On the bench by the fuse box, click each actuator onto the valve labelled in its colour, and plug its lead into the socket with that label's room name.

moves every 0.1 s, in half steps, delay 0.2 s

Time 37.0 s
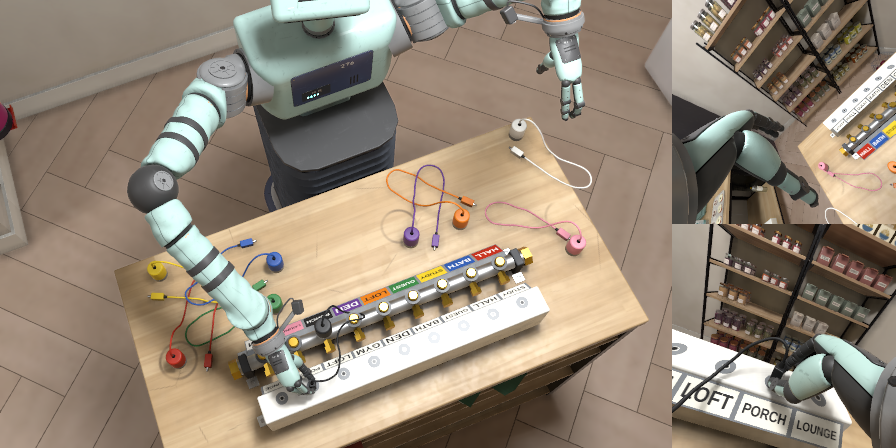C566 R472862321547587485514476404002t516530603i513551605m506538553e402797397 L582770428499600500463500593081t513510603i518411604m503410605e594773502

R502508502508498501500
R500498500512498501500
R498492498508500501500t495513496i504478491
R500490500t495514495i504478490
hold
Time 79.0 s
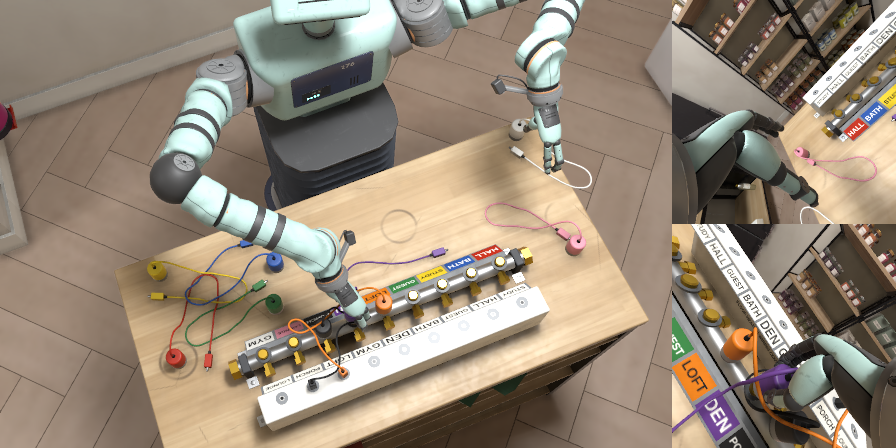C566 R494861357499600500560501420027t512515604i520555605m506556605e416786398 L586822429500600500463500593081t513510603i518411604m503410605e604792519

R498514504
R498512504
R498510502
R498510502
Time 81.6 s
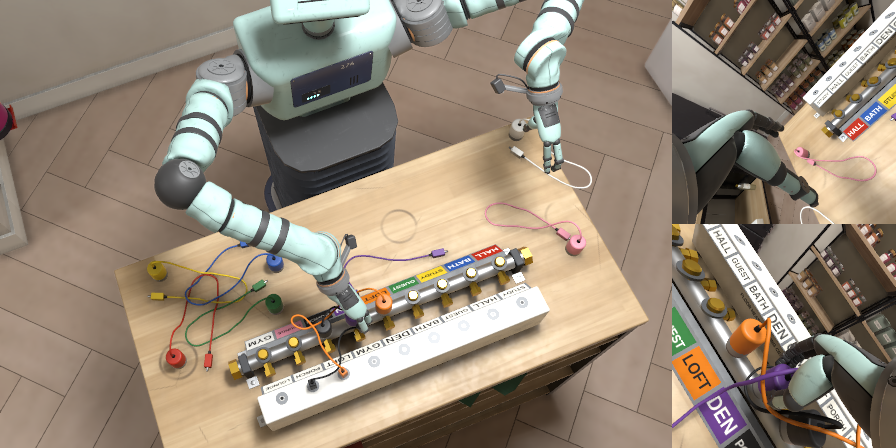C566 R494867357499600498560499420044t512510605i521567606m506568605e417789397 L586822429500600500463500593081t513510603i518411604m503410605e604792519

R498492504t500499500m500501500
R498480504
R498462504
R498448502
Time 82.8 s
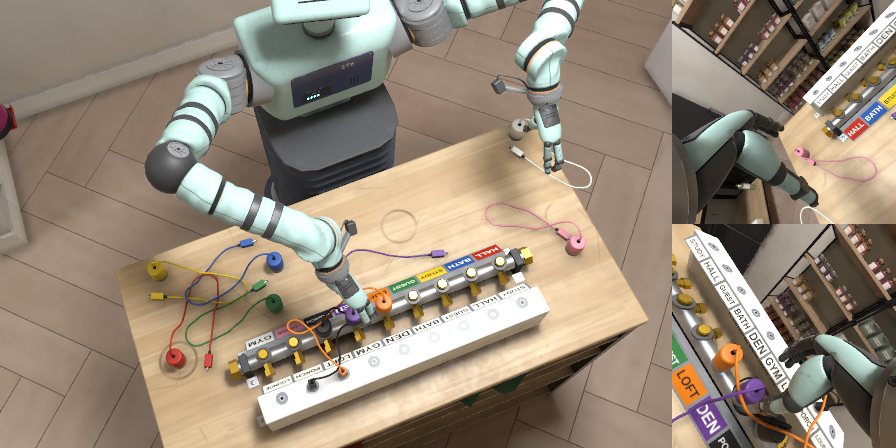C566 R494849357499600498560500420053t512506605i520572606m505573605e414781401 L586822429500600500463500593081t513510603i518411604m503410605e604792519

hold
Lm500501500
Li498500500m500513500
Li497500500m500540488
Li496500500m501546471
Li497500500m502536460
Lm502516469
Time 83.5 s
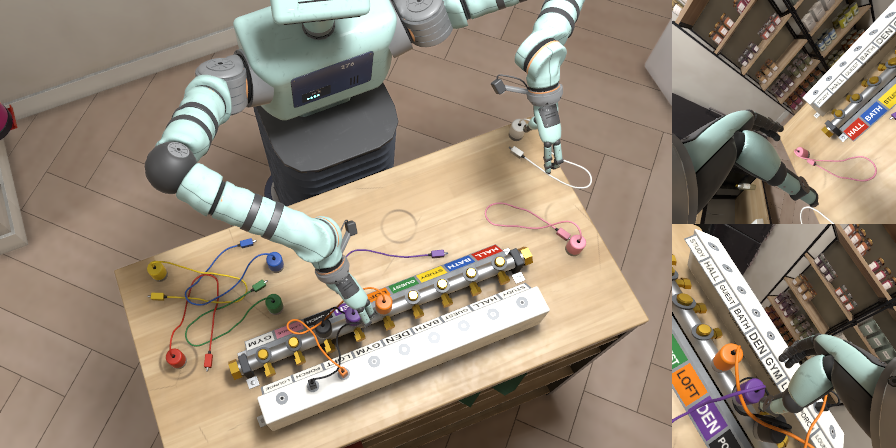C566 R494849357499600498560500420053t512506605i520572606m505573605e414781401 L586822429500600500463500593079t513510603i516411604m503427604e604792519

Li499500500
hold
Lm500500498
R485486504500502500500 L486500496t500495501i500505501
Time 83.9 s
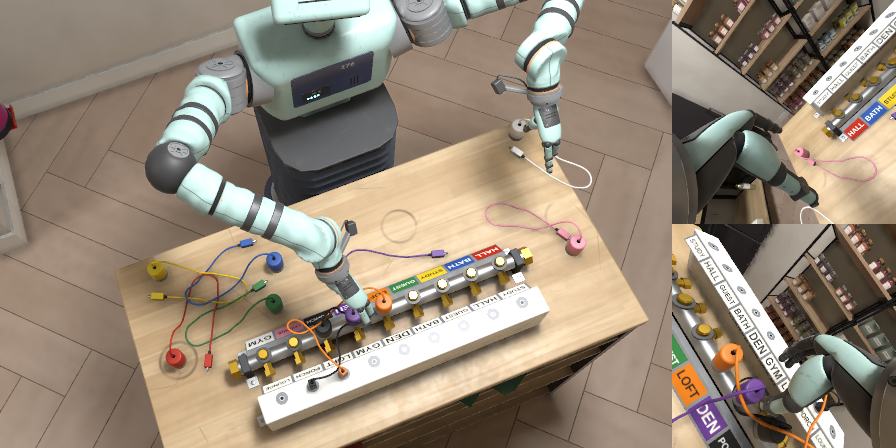C566 R494849357499600498560500420053t512506605i520572606m505573605e414781401 L586822429500600500463500593061t513510603i513411604m505463564e604792519

R467466510500504500500 L466506484t500489501i500511501
R443452517500508500500e454472529 L445518473500500498500t500488501i500511501
R425444523500512498500 L430532465500502496500t500487500i500512500
R410444527502514498500 L424544462503504490500t500488500i500511500
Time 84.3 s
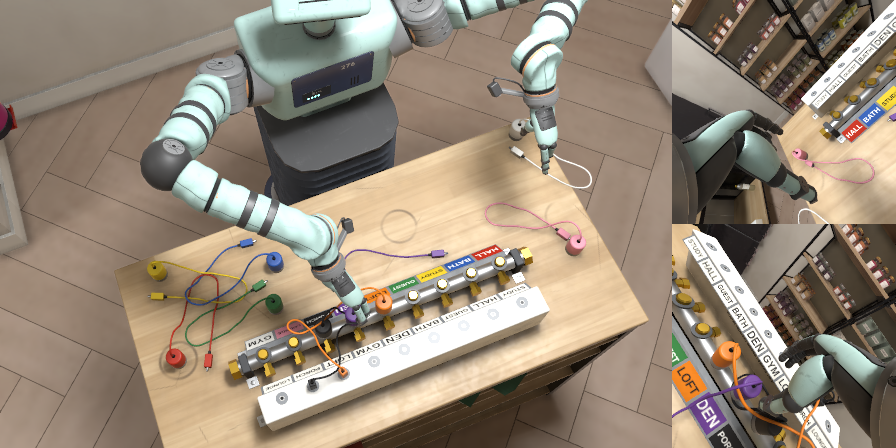C566 R490845358498600498558500418053t512506605i520572606m505573605e408778405 L582824426500600500463500593049t513503605i513420605m505463562e604792513

R402448528502516500500 L424556462506508481500t500496500i500505500e488492402
R400452530502518500500 L424564462507512473500t501484499i501516499m500500498
R398454529502516500500 L426566462510514465500t500497500i500502500m500501500
R400458530502514500500 L428570465511514461500t500488499i500513499m500500499
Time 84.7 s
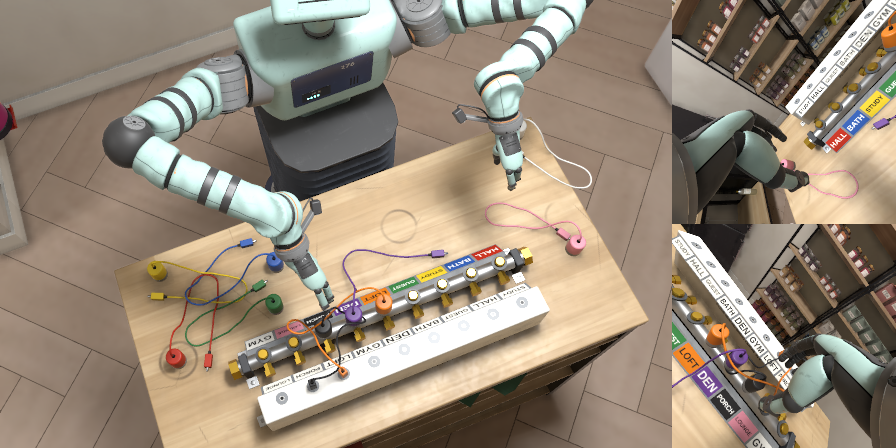C566 R473835363500600499550499413053t512506605i520572606m505573605e394775412 L568834419508600503466500594033t513492605i513430605m505463562e603791499

R406462528502514500500 L430572465509516459500t499504500i499495500m500500501
R418468526502510502500 L430574467509516459500
R437474522502506502500 L434576467507516459500
R460482515 L439578470505516460500t500503500
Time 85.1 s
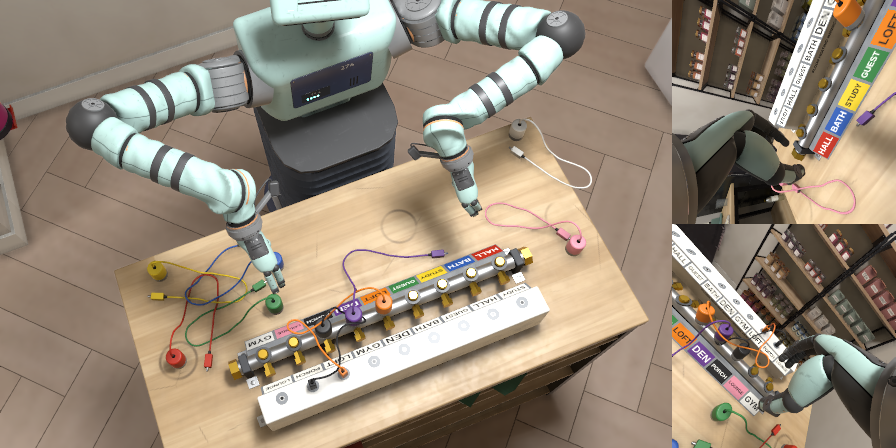C566 R452826369501600499539499408053t512506605i520572606m505573605e375780424 L554849411537593509476500597019t513483604i513440605m505463561e593791471

L443580471504514464500
L453578474503510474500
L464574479502508484500
R501496504 L477560487501504492500
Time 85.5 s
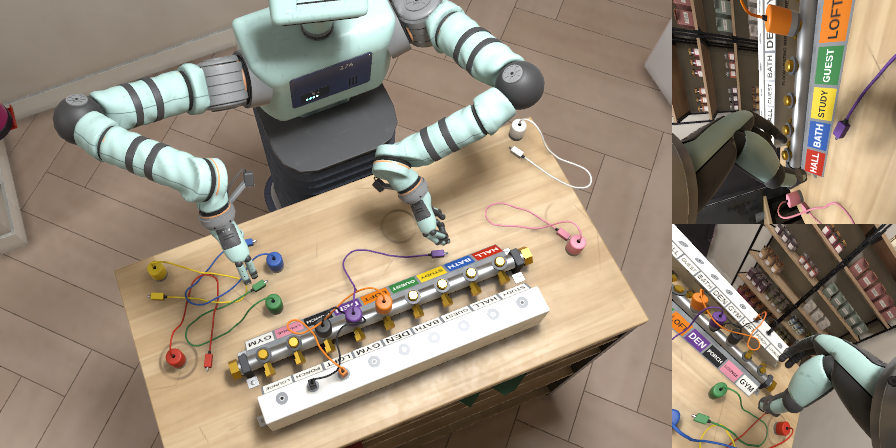C566 R442823372500600500537500407053t512506605i520572606m505573605e368785429 L541866403564577508487500599028t512489604i513433605m505463562e572797448

L487542494
L494524497
L498512500
L500506502
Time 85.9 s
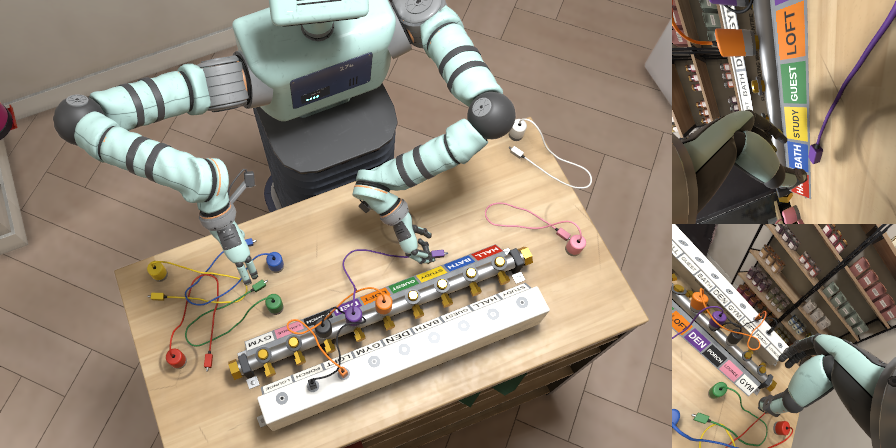C566 R442823372500600500537500407053t512506605i520572606m505573605e368785429 L535881399570571507490500600028t512489604i513433605m505463562e561808440

hold
hold
hold
hold
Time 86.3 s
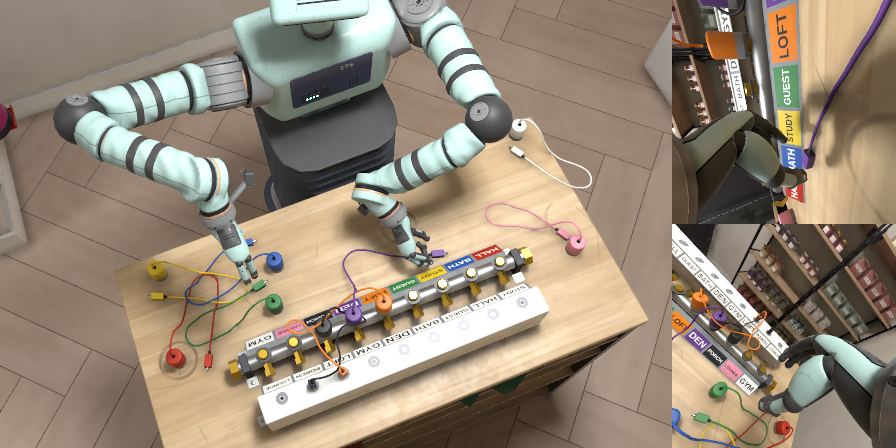C566 R442823372500600500537500407053t512506605i520572606m505573605e368785429 L534882399570571507490500600028t512489604i513433605m505463562e561809439

hold
R503494504 L503498504
L505498505
hold
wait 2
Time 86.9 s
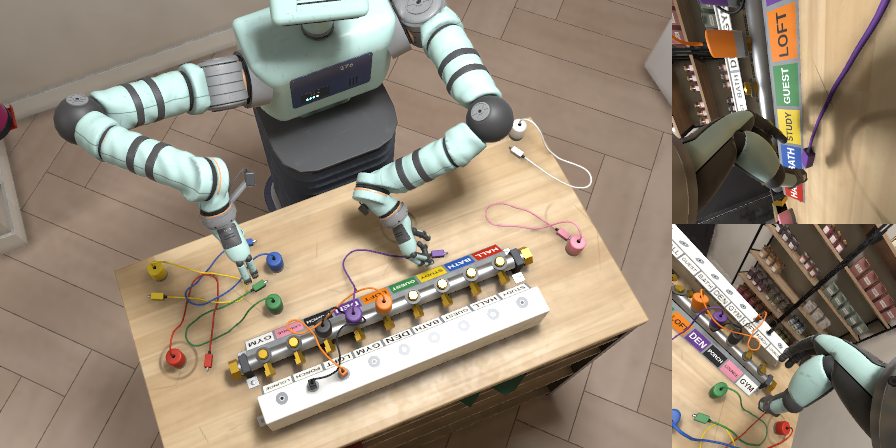C566 R443823372500600500537500407053t512506605i520572606m505573605e369785429 L535882399570571507490500600028t512489604i513433605m505463562e561809440

L508504503500502500500t500494500i500505500
L513514506500504502500
L519520506500506502500i500505500
L522522505500504502500t500496500i500505500
L518518504500502502500t500496500
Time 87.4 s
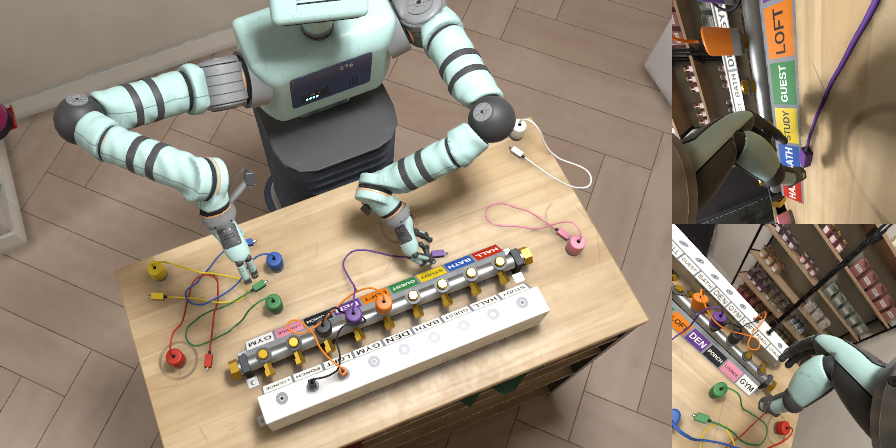C566 R442823372500600500537500407053t512506605i520572606m505573605e369785429 L536884399570572506492500600023t513485604i513436605m505463562e563810440

L512512503t500496500i500504500
Lt500496500i500504500
L501500504t500496500i500504500
Lt500496500i500504500
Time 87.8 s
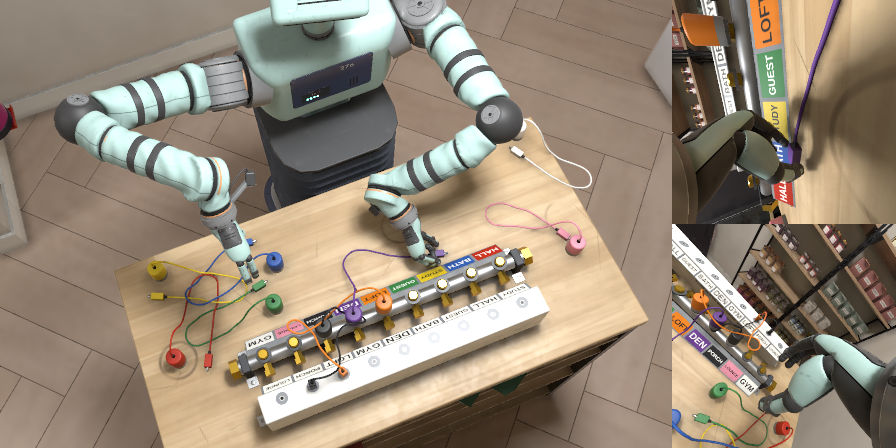C566 R443823372500600500537500407053t512506605i520572606m505573605e369785429 L540889399569572504494500600016t513480604i513441605m505463562e567814441

Lt500496500i500505500
Lt500496500i500505500
Lt500496500i500505500
Lt500496500i501505500
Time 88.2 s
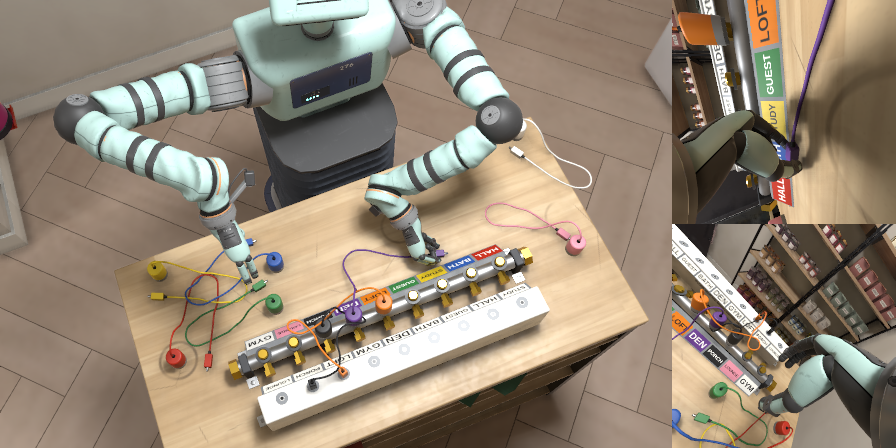C566 R443823372500600500537500407053t512506605i520572606m505573605e369785429 L540889400569572504494500600009t513476605i513446605m505463562e567814441

Lt500499500i500501500
Lt500492497i501508497m500500499
Lt501484494i502515493m500500497
Lt502480492i504519491
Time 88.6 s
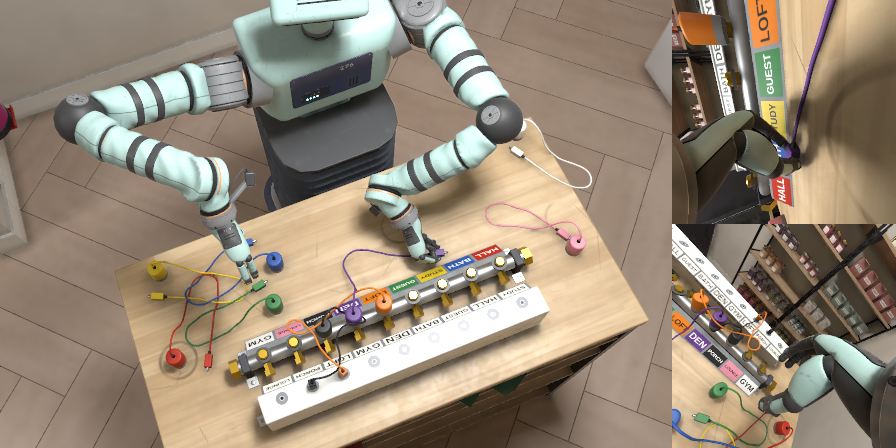C566 R442823372500600500537500407053t512506605i520572606m505573605e369785429 L540889400569572504494500600006t513474605i513449606m505463562e567814441

Li503518493m500500497
Li503518493m500500497
hold
Lm500500497
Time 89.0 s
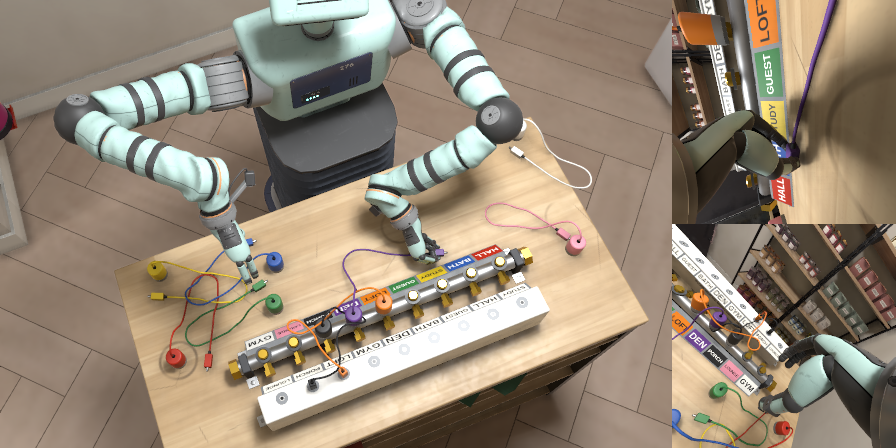C566 R443823372500600500537500407053t512506605i520572606m505573605e369785429 L540889400569572504494500600003t513472604i513450605m505463559e567814441

hold
L502494502
L500482502m500500498
L496466501500500502500
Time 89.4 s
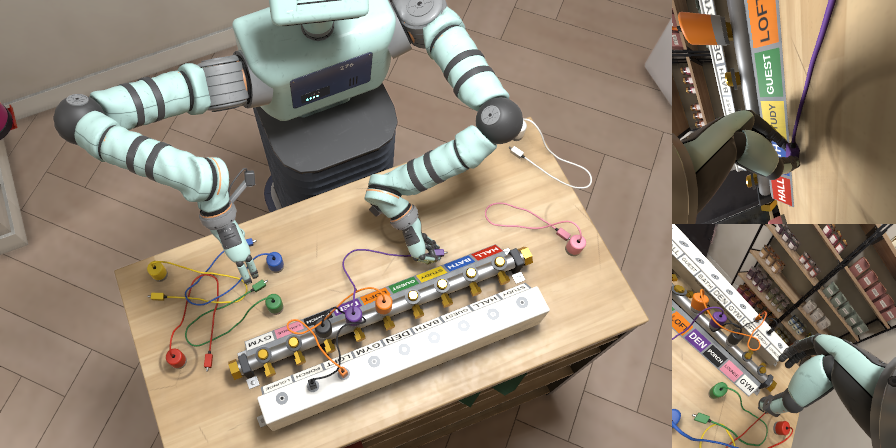C566 R443823372500600500537500407053t512506605i520572606m505573605e369785429 L540889400569572504494500600003t513472604i513450605m506463556e567813441

L492448503499498510500
L486430502498496516500i503519492m500499498
L476418501497494526500
L466412500498492534500
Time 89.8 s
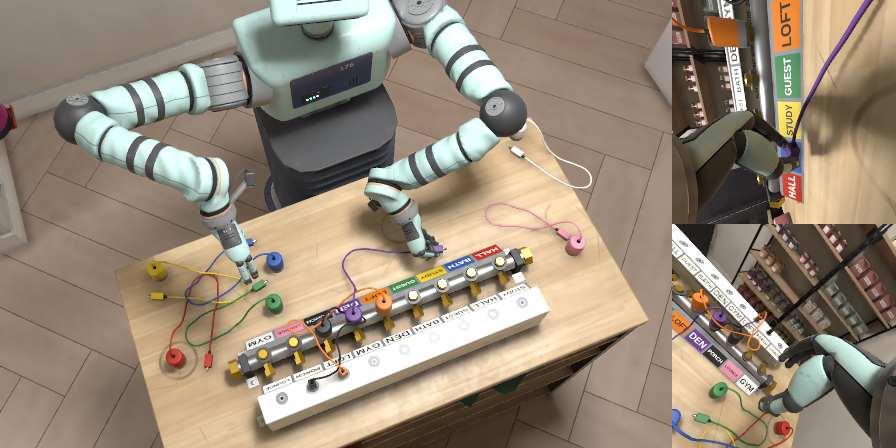C566 R442823372500600500537500407053t512506605i520572606m505573605e369785429 L538881400565576504493500600003t513472604i514450605m506463554e568809443

L456412500495490540500
L444416499495488544500t507483494i496519491e510468515
L436422498495488544500e503476510
L432428494493490543500t510483494
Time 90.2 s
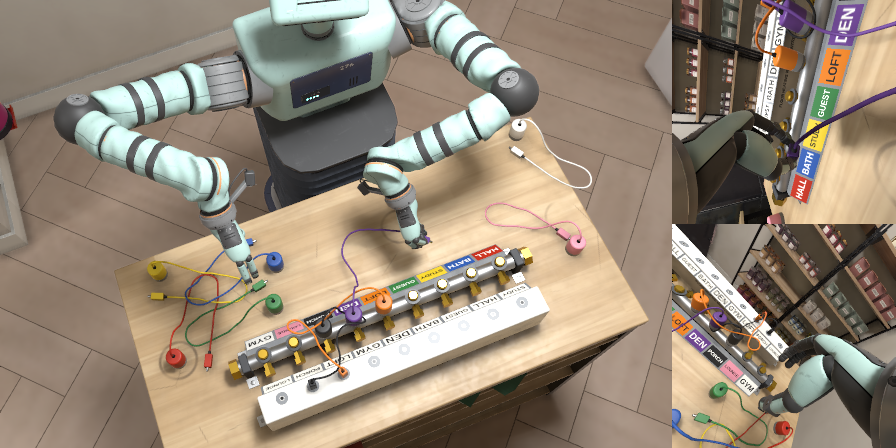C566 R443822372500600500537500407053t512506605i520572606m505573605e369785429 L529863399543590505487501599001t509470603i521451605m506462553e572798447

L429434485491490543500
L433440475491488543500t510482493
L449446459489488543500
L465454443489490543500
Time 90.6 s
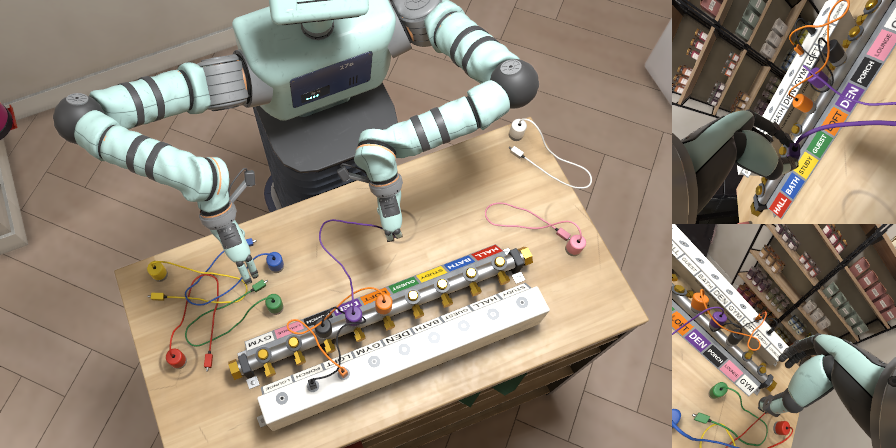C566 R442823372500600500537500407053t512506605i520572606m505573605e369785429 L510846395507600501477500597003t512472604i519451605m506462553e570792448

L487466426487490543500
L509478414485490542500t508481492i498520490
L526492408485490542500
L536504408483488542500t507481493i499519491
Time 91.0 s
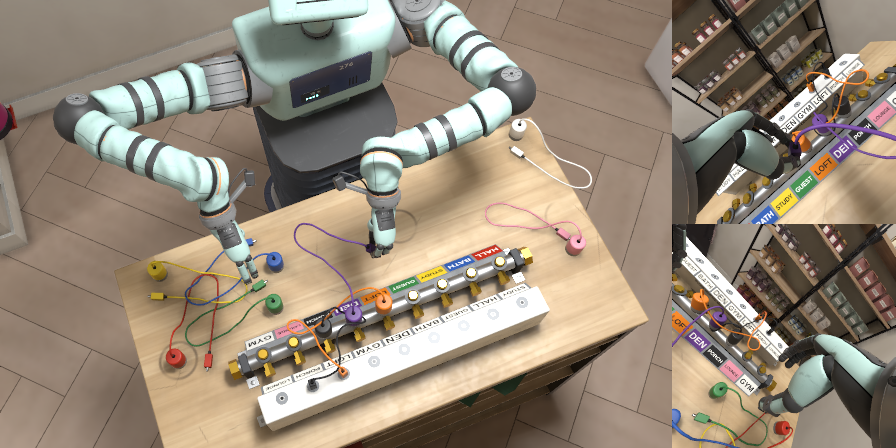C566 R442823372500600500537500407053t512506605i520572606m505573605e369785429 L505839379475597492469500595004t515472604i518451605m506462553e571799447

L541516410481488540500t502481493i502516493
L543528413481490540500t498481493
L540538418483490536500t496482493
L540546424484490528500
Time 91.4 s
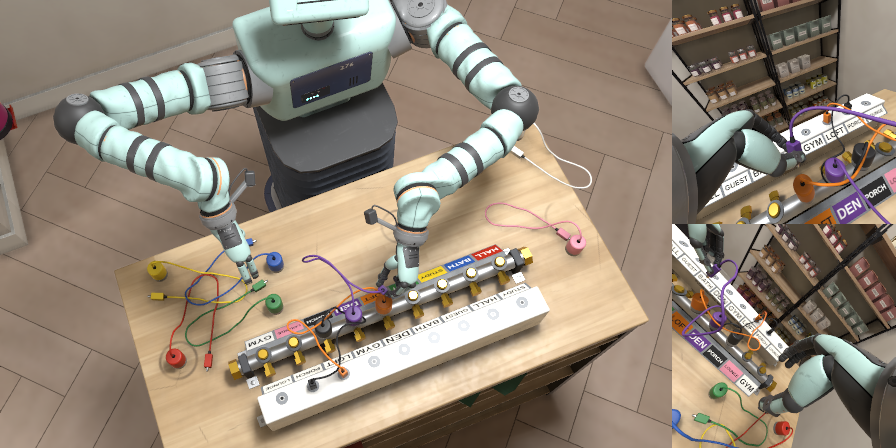C566 R443823372500600500537500407053t512506605i520572606m505573605e369785429 L511840360451585480462500593003t523472604i513451605m506462553e574810446

L532550436488494519500t495483494
L525550447493496511500
L519538464
L512526481
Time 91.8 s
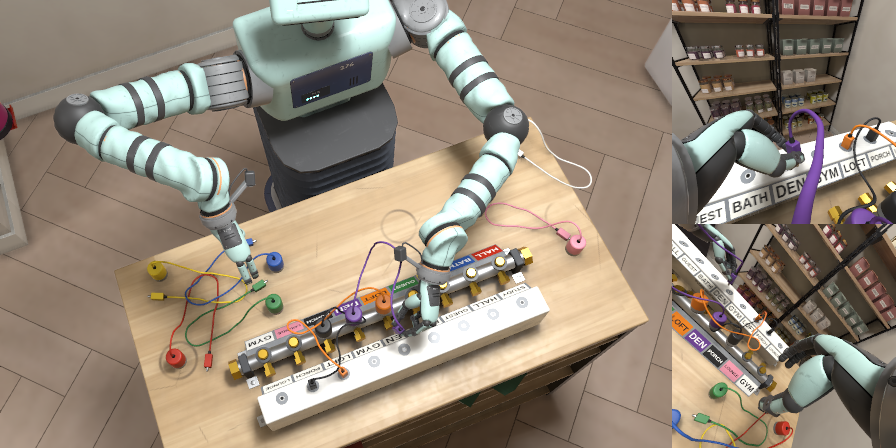C566 R443823372500600500537500407053t512506605i520572606m505573605e368785429 L518850344437572470458500591003t521472604i513451605m506462553e572824444

L507514493t496482493i503518492
L502506498498500500500
L502502500
hold
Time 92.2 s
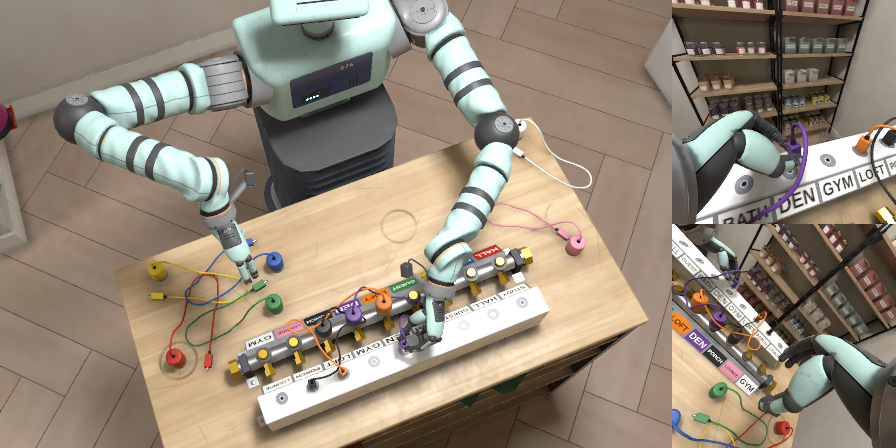C566 R443822372500600500537500407053t512506605i520572606m505573605e368785430 L520855339436571469457501590004t515472604i519450605m506462553e568829442

Lt506482493i496519491
hold
L501496504t510483494i497519491
hold
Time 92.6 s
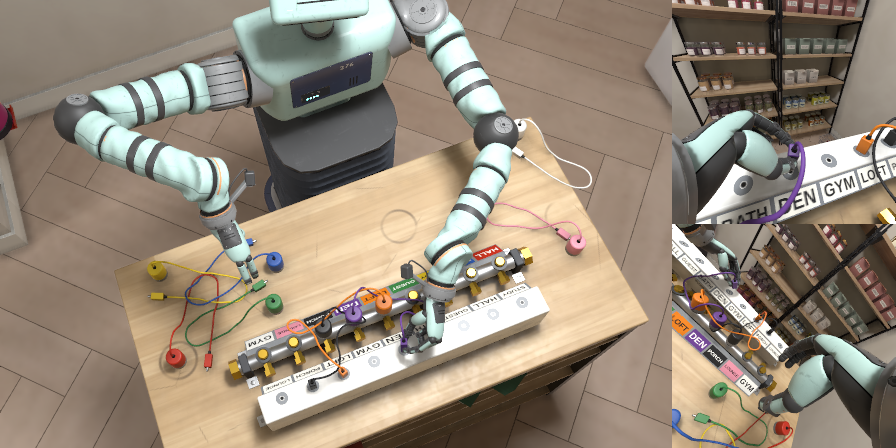C566 R443823372500600500537500407053t512506605i520572606m505573605e368785429 L520855339437571469457501590003t510471604i517451605m506462553e567829442

Lt508481493i501518492
Lt503480492i503516493
hold
Lt498481493i503517493
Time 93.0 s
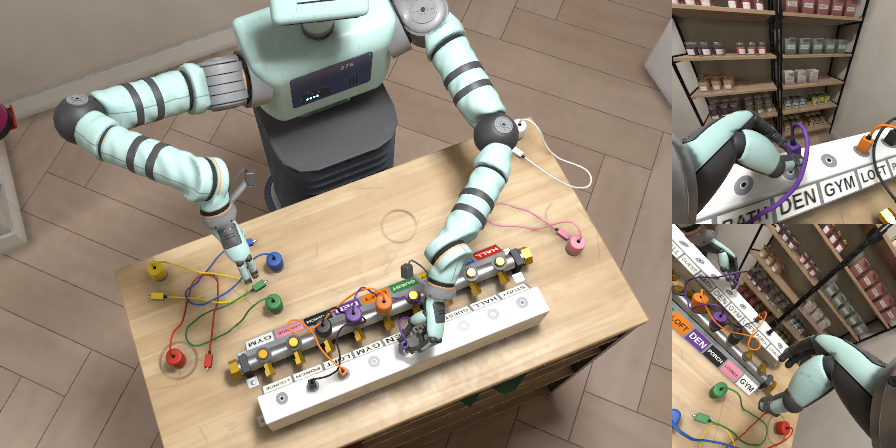C566 R443823372500600500537500407053t512506605i520572606m505573605e368785429 L520855339437571469457501590004t519472604i513451605m506462553e567829442

hold
L501498504498500498500
L501504506491498489500
L503510508486498482500
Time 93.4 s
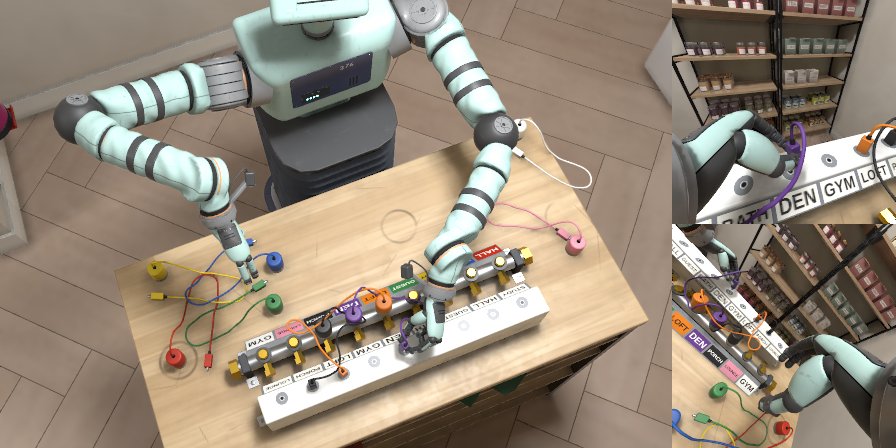C566 R443823372500600500537500407053t512506605i520572606m505573605e368785429 L520855339437571469457502590003t518472604i513450605m506462553e568829442

L503512508488500482500t498482493i503518492
L501514506492500487500
L501512504
L500508504
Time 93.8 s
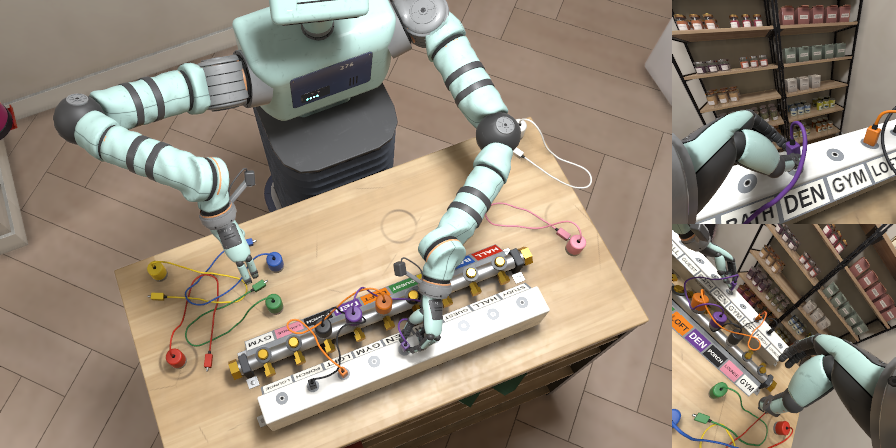C566 R443822372500600500537500407053t512506605i520572606m505573605e368785429 L521859339446575462457515589003t517472604i513450605m506462553e569831443

Lt497482493
hold
hold
hold
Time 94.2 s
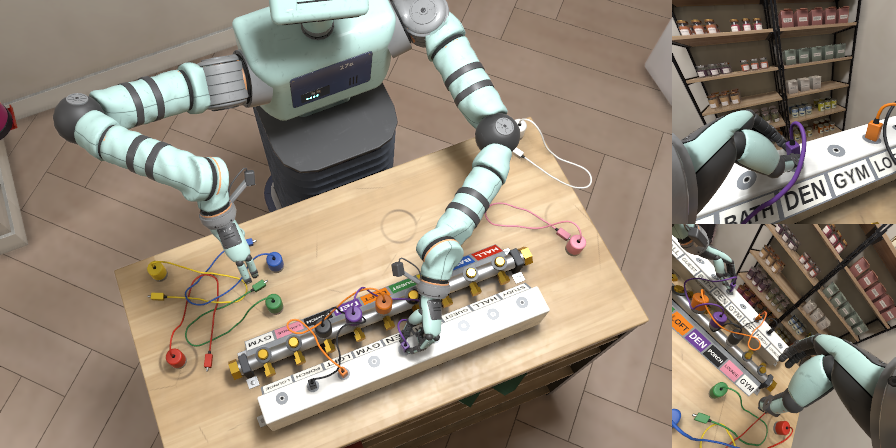C566 R442822372500600500537500407053t512506605i520572606m505573605e368785429 L520859340447575461457515589003t517472604i513450605m506462553e569832443

L500500502507498489500
L500498502513498477500
L498500500515498474500
L498502502515498476500e468470482
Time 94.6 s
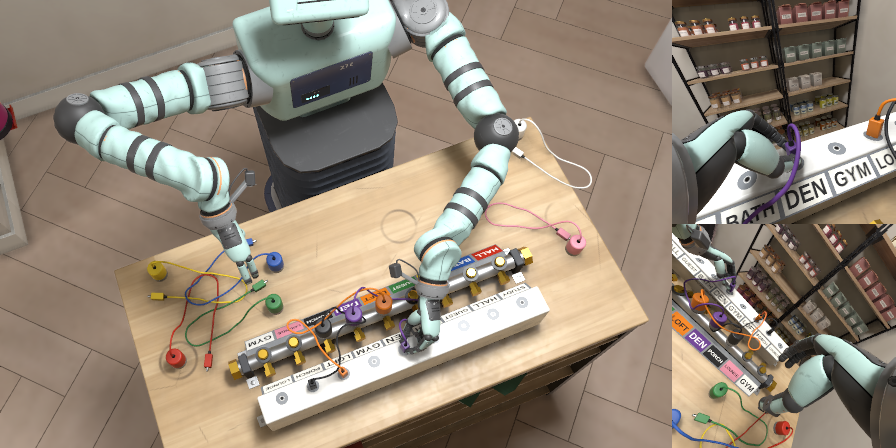C566 R443822372500600500537500407053t512506605i520572606m505573605e369785429 L520860340453581465458514589003t516472604i513450605m506462553e567829442

L500506502506500483500t497483493i503519491
L502510502499500492500
L503514504496500498500
L502514502496500498500
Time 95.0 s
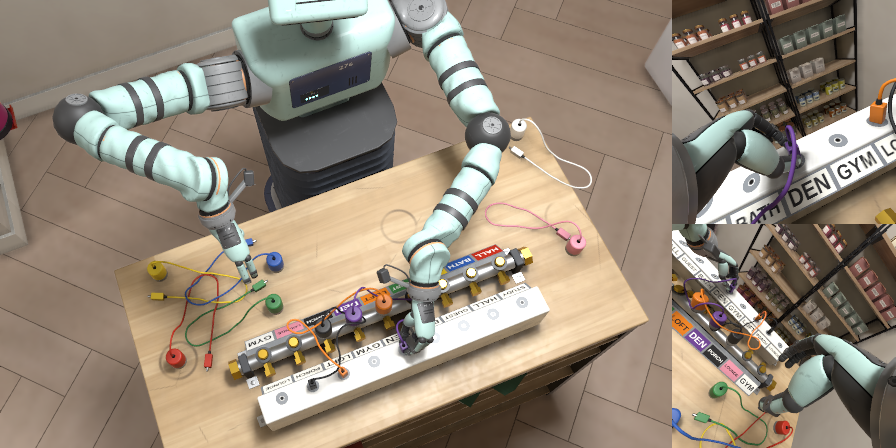C566 R442822372500600500537500407053t512506605i520572606m505573605e369785429 L520861339464588469459515590003t516472604i521451605m506462553e563825440

L500516500496500498500
L500518500t500483494i492516493
L500518498498500498500
Li495519492
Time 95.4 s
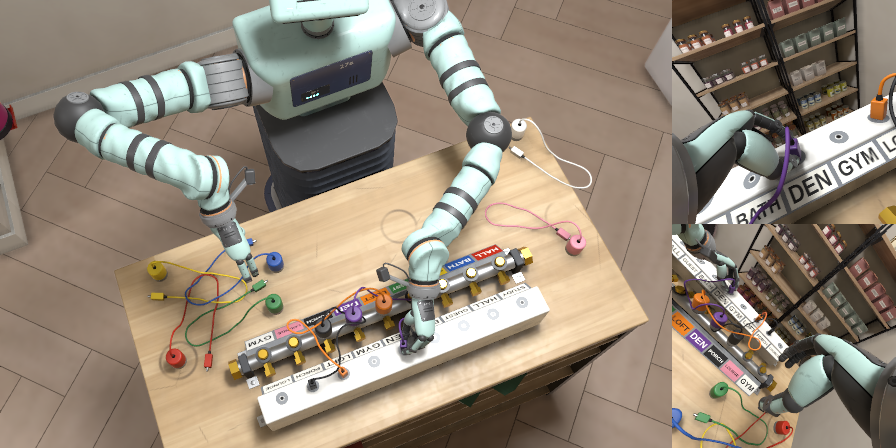C566 R442822372500600500537500407053t512506605i520572606m505573605e369785429 L520861340465587466459518589001t514470603i524450605m506462553e563826440

hold
hold
L506504499508500503500
L504496499511500505500
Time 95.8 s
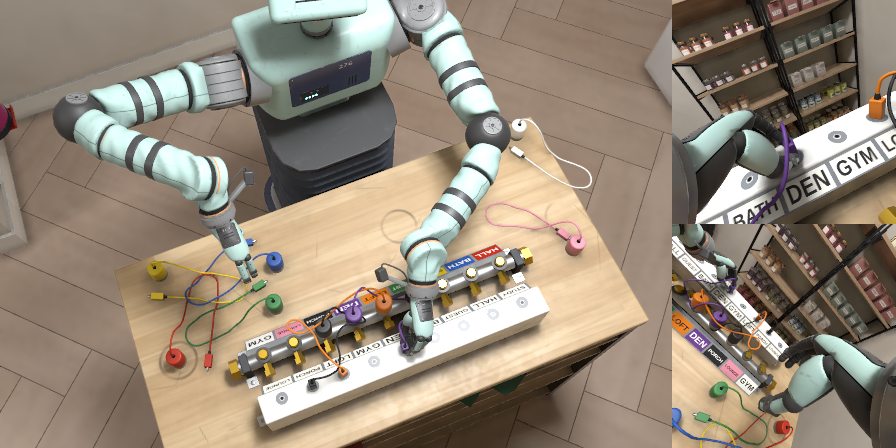C566 R442822372500600500537500407053t512506605i520572606m505573605e369785429 L520862340465587466459519589002t516469603i515447606m506462553e564827440

L502494498508498503500
L502492502
hold
L503494504500500500500
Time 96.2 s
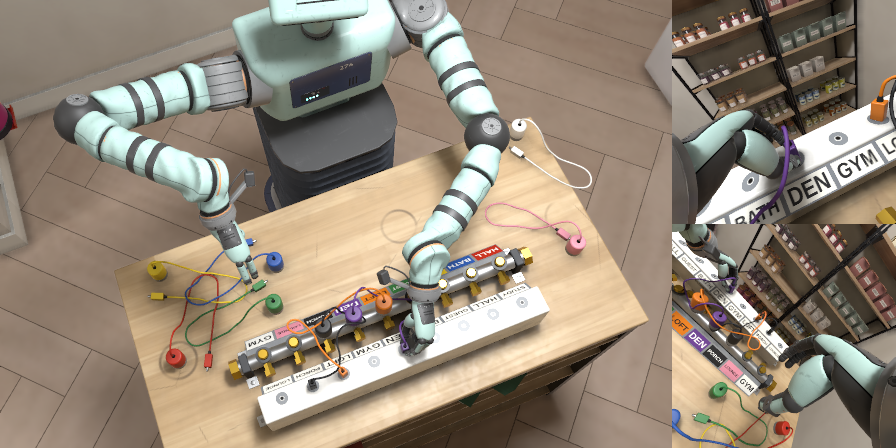C566 R443823372500600500537500407053t512506605i520572606m505573605e369785429 L520861339464588470459513590003t514471604i515449605m506462553e562825439

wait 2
L503498504t500484494i501518492m500500501
L503500504t500495498i500507497m500501504
Lt499507500i498494499m500500506
Lt498511501i498490500m500501508
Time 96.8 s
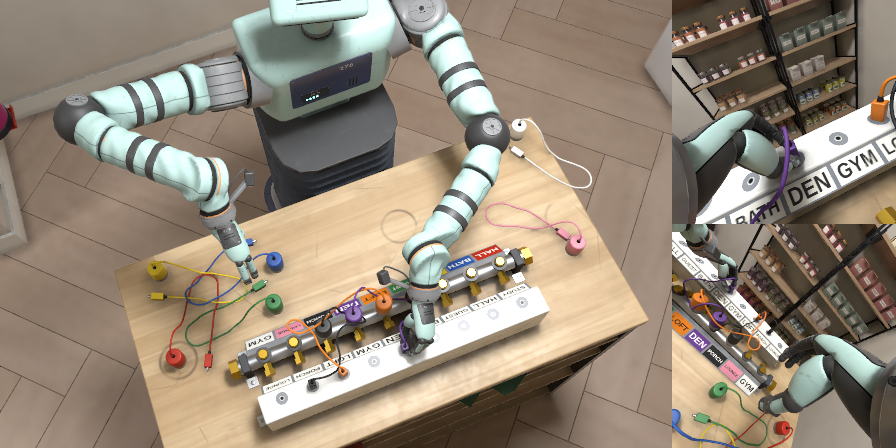C566 R442822372500600500537500407053t512506605i520572606m505573605e369785429 L520861339464588471459513590004t514472604i515449605m506462554e563825439

L505492505t498512501i498489500m500501506
L507482507t499508501i499493501
L511470509t500503500i500498500
L517460510
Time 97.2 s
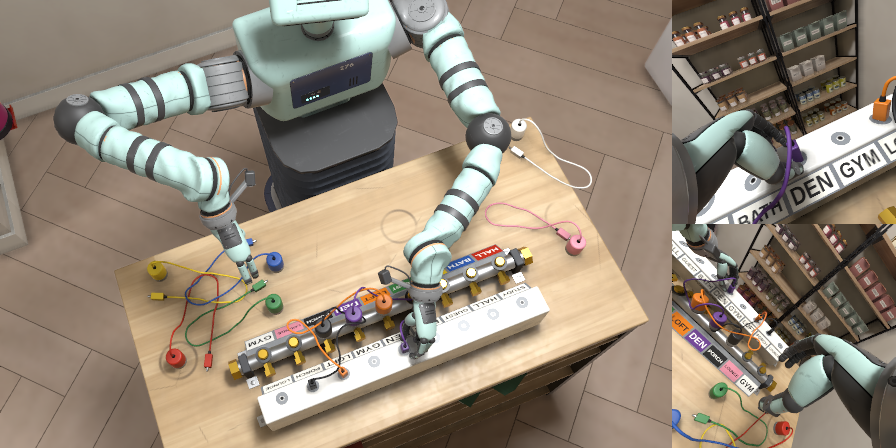C566 R443822372500600500537500407053t512506605i520572606m505573605e369785429 L521860340464588471459513590020t512483605i513438605m506464562e563825440

L523450513
L524446515
L521458513
L515470508
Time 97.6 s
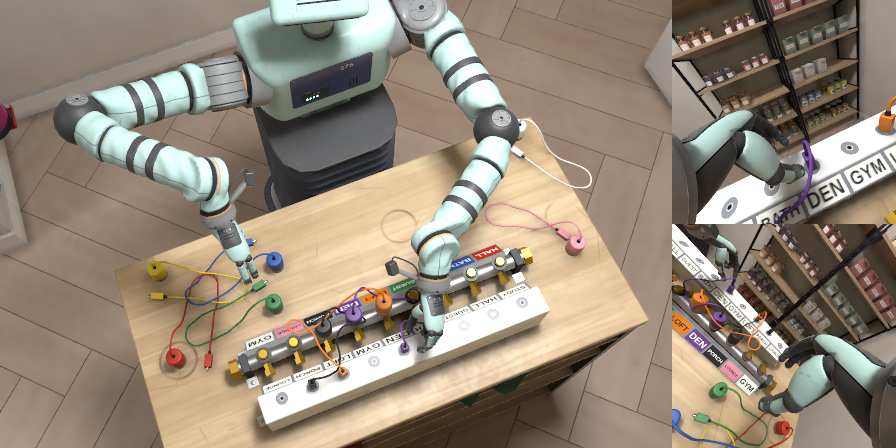C566 R442822372500600500537500407053t512506605i520572606m505573605e368785429 L525850342464588470459513590020t513483604i513438605m506464562e568820442

L507482505
L501492504
hold
hold
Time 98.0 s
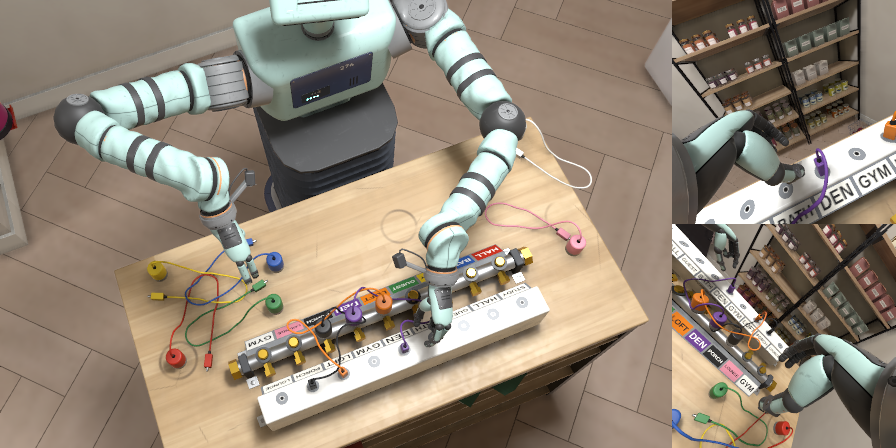C566 R442823372500600500537500407053t512506605i520572606m505573605e368785429 L527847342464588471459513590020t513483604i513438605m506464562e569818442

L504502519503506504500t500498500i500502500e513498508
L506510533507512509500t500496500
L505514537509516509500t501489498i501509498m500500498
L506514535511516509500t500498500i500501500m500499500
L504514531509512507500t500502500
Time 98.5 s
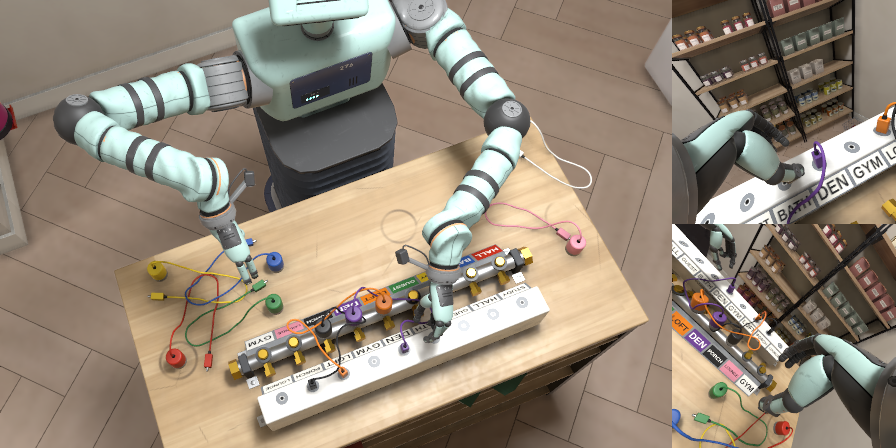C566 R442823372500600500537500407053t512506605i520572606m505573605e368785429 L527848346460588474462510592017t513482604i513440605m506464562e572818444

L501512524507510507500
L502508516m500500501
L501504510502504502500
hold
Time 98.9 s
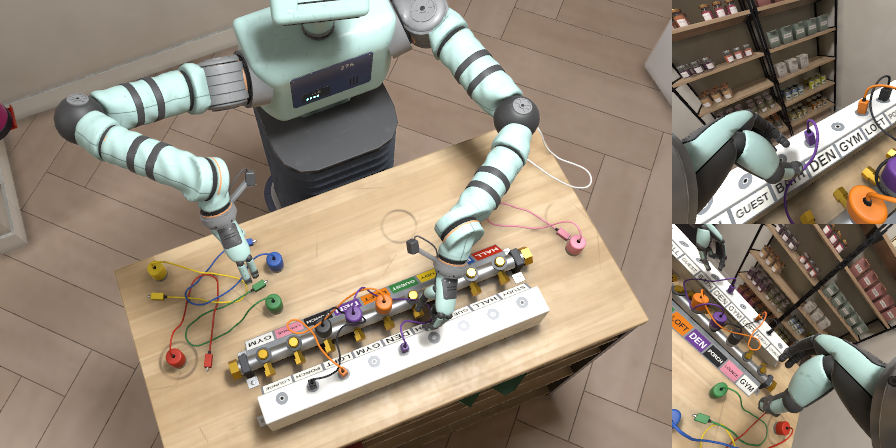C566 R443823372500600500537500407053t512506605i520572606m505573605e368785429 L528852352452587485472501596016t513480604i513441605m506463562e578821448

L501498506
hold
hold
hold
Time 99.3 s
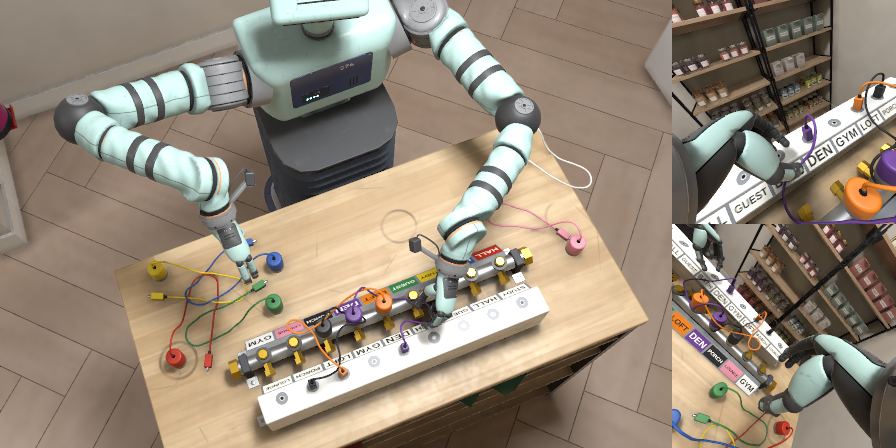C566 R443823372500600500537500407053t512506605i520572606m505573605e368785429 L528853353452586486473500596016t513481604i513441605m506463562e578822448

L498506502502500500500t500495500i500504500
L492514499
L488520499
L488522500t500496500i500504500
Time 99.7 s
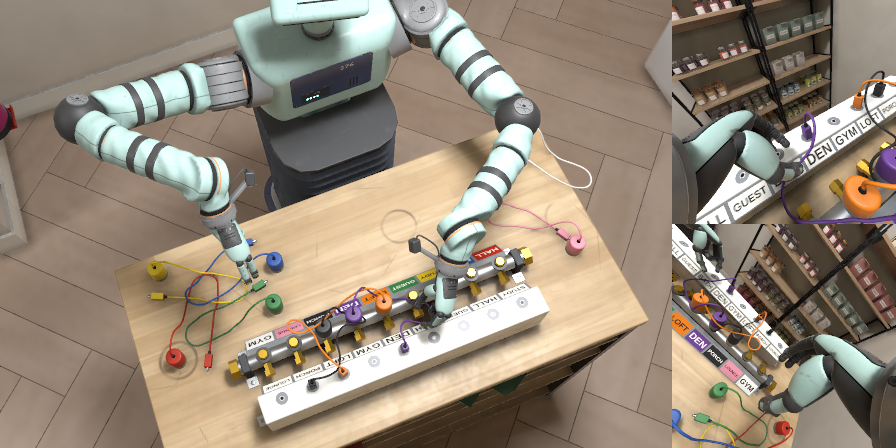C566 R443822372500600500537500407053t512506605i520572606m505573605e368785429 L527854353452587487473499596012t513478604i513443605m506463562e577823447

L490520501
L492516501t500497500i500504500
L496508501t500497500i500504500
Lt500497500i500504500
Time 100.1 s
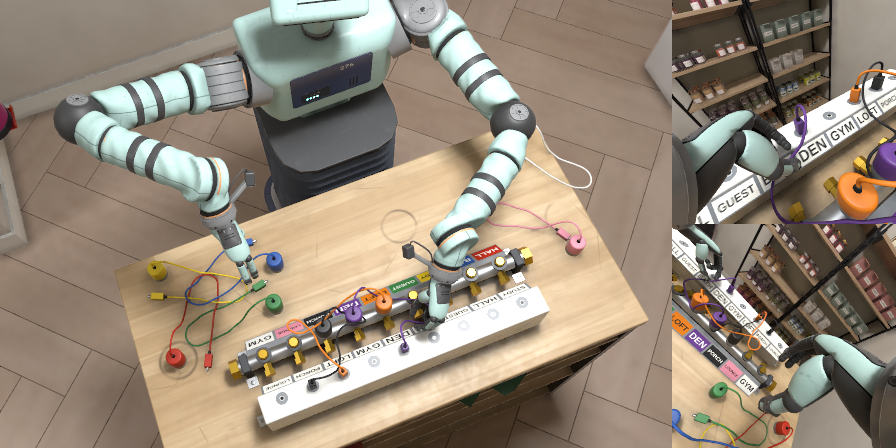C566 R443823372500600500537500407053t512506605i520572606m505573605e368785429 L524859352452587487473499596006t513474604i513447605m506463562e575825446

Lt499496500i500504500
Li500504500
Lt500496500i501505500
Lt500496500i500505500
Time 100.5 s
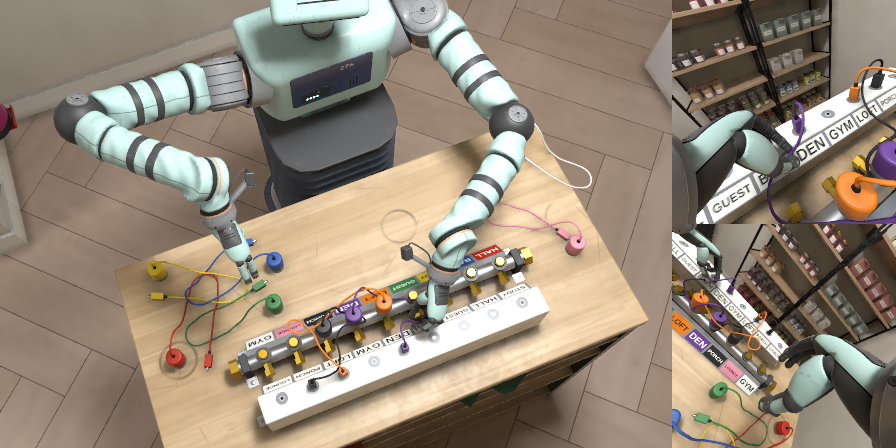C566 R443823372500600500537500407053t512506605i520572606m505573605e368785429 L524860352452587487473499596001t513471604i513451605m506463562e575826446

Lt500496500i500505500
Lt500495500i501506499
Lt500494500i501507498
Li500504499
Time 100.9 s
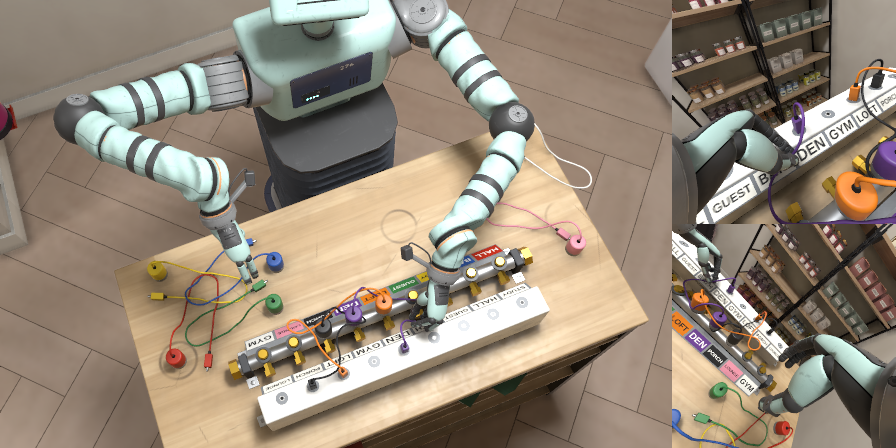C566 R443823372500600500537500407053t512506605i520572606m505573605e368785429 L524860352452587487473499596000t512469605i514455606m506463562e575826446

L502494502t501491497i502510497m500500499
L504484499500498504500t501484494i503517494m500500497
L509472495499494508500t502480491i504521490
L513464490497488510500m500500497
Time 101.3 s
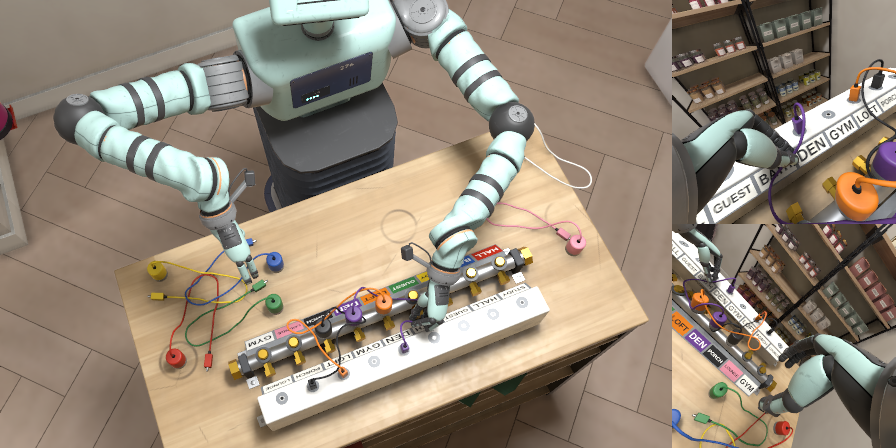C566 R443823372500600500537500407053t512506605i520572606m505573605e368785429 L524859352451586486472499596000t513468606i514456606m506463561e575825446

L516460484495486511500t502480492m500500497
L519460480494486513500i504521491
L519462478494486513500m500500497
L517470480495488511500
